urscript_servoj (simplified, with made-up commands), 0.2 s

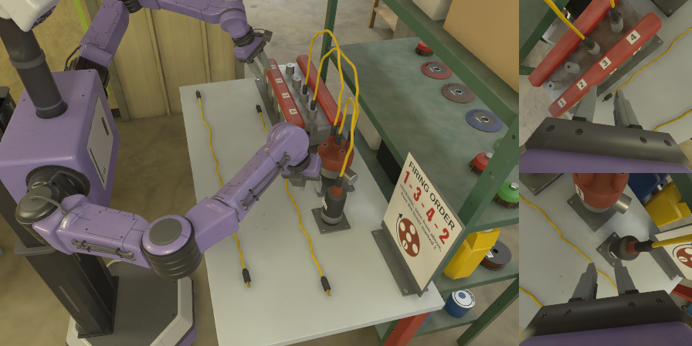R joints 100 34 85 82 64 84 -39, 647 -128 154, 37 15 -92, 85 -46 27, 33. L joints 146 55 36 99 86 70 -35, 589 336 206, 44 -2 -90, -67 -67 -31, 33. Torso joints 729. Base. Camera 416 -791 935, 10 68 -73, 99 -14 1
right: servoj([1.7517, 0.6011, 1.4860, 1.4300, 1.1129, 1.4655, -0.6871])
right: rq_move(166)
left: servoj([2.5490, 0.9519, 0.6302, 1.7270, 1.5025, 1.2224, -0.6146])
left: rq_move(166)
set_torso([0.729])
set_base([0.000, 0.000, 0.0000])

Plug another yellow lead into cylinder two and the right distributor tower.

right: servoj([1.7966, 0.5860, 1.3943, 1.3374, 1.1441, 1.5794, -0.9546])
left: servoj([2.4748, 0.8518, 0.6079, 1.6308, 1.5437, 1.3123, -0.8435])
set_base([0.000, 0.000, -0.0003])
